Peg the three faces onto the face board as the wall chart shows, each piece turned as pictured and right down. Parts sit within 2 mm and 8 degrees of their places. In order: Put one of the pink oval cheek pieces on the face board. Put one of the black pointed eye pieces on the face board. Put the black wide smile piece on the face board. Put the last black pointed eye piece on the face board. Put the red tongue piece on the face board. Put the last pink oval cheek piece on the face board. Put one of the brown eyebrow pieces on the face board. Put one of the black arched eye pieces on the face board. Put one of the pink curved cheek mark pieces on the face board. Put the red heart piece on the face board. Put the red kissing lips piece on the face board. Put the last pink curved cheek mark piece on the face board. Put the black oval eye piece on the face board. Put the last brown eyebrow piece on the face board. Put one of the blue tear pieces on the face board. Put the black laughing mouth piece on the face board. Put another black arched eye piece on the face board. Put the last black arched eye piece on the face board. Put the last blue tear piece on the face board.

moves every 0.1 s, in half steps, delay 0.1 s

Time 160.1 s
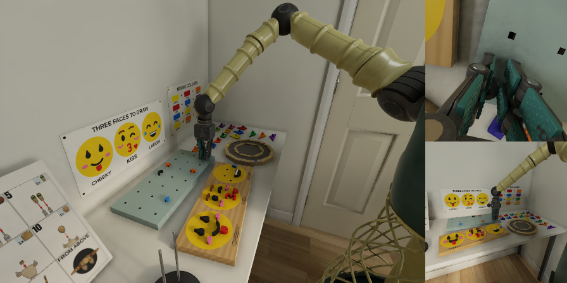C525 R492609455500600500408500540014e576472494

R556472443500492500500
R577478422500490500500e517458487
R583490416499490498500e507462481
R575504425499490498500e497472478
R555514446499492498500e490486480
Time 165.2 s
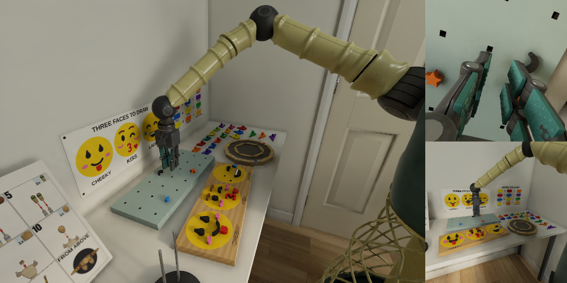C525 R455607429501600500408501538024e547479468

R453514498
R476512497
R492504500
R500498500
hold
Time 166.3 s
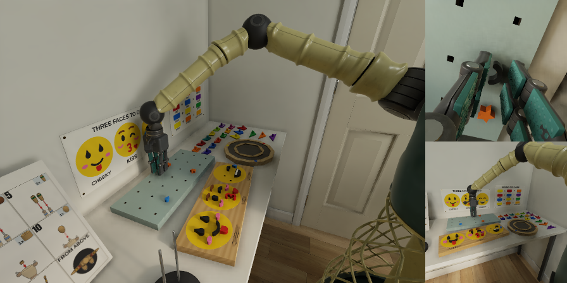C525 R446613429501600501408501540024e539488462

hold
hold
hold
R500498500
R500486500
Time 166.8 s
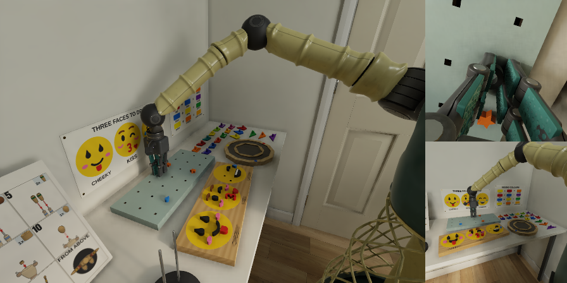C525 R446613428500600501409500541014e539487462

R502472499
R512466498500498500500
R527466498
R553470496500496500500
R584476493500494500500e548456540
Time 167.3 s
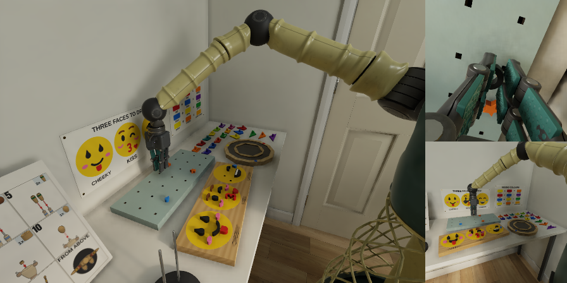C525 R450606428500600501408499540014e545480465

R608484492499494498500e556456548
R621492492499496498500e557456543
R627500491499496498500e558456539
R629500490499494498500e557460535
R629500490501494498500e556462531
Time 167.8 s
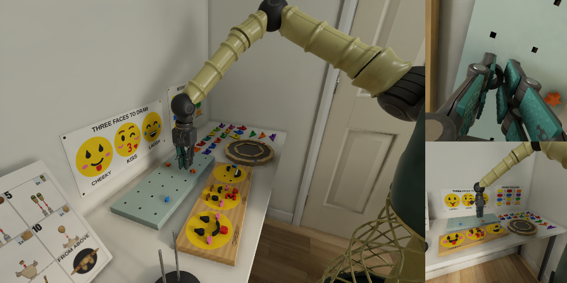C525 R476604427499600501407499536014e557470475

R623500492501494498500
R611502493499494496500
R594506492499496496500e534480517
R565512495501496498500e517490509
R541518496e502498501
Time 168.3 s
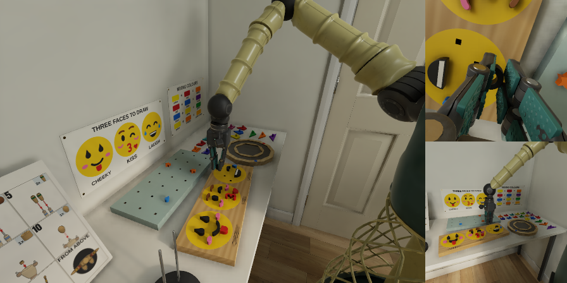C525 R507604424499600500405499531014e570461481

R522522497e493504498
R510524499e488506495
R504514499e493504496
Re498502501
hold
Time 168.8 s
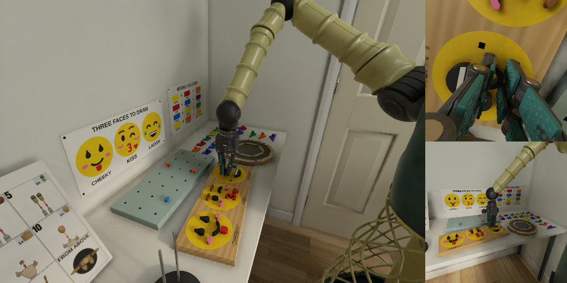C525 R513609424500600501405500530014e569462480

hold
hold
R500502500500498500500
R500506500
R499506498
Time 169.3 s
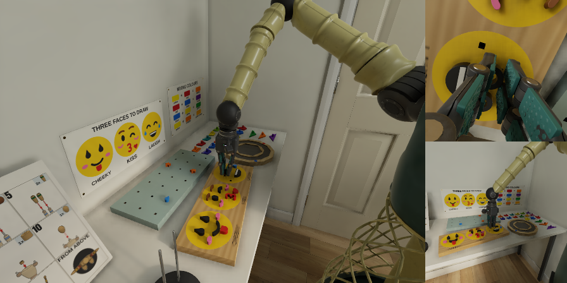C525 R513610424500600501404500529014e569462481

R499506498
R499506498
R500508500
R500508500
R502506499
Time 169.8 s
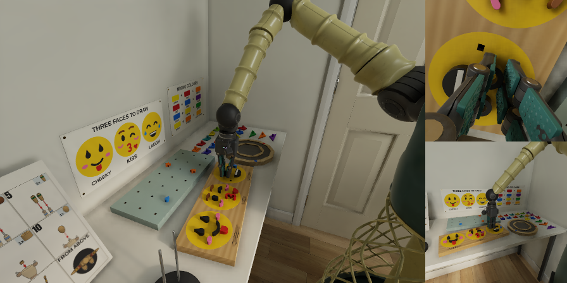C525 R513612424500600501404500529014e568463480

R502506499
hold
R500502500
hold
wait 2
R500500500502500499510
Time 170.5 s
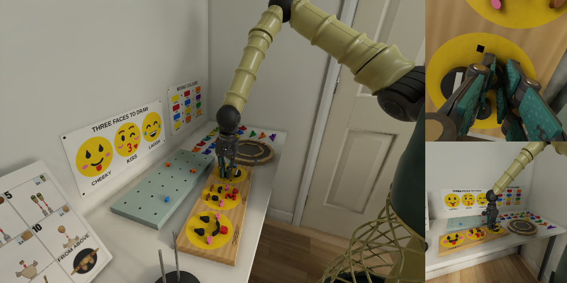C525 R513613424500600501404500529014e567463480

R500500500502500499506
hold
hold
R501492498
R501478498
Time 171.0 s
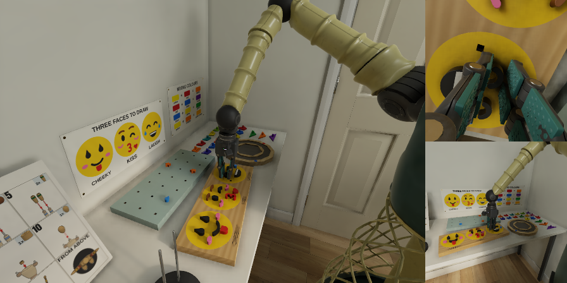C525 R513613424500600502404500529020e566463479

R494470494
R481472487500502500500
R462480472500504500503
R436486455500504500500e460508466
R418490437500504500500e444518452
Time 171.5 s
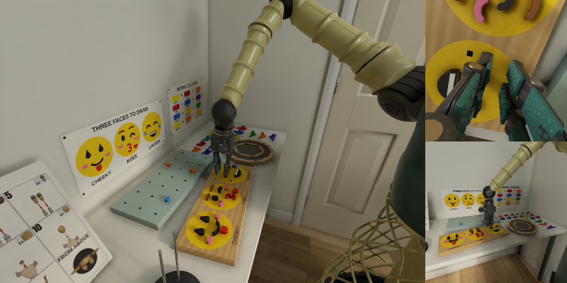C525 R505606418500600502405500531023e564461475

R408496432498506501500
R403498429498506501500
R403498427498506501500e436526434
R403498427499506502500e440530433
R403500429499506502500e442532432
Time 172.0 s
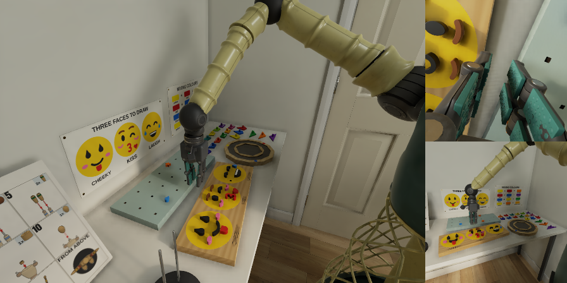C525 R482606401501600501407501536023e550466461

R409502434501504502500e447534435
R420506443501504502500
R440512455499506502500
R460516471
R478514484
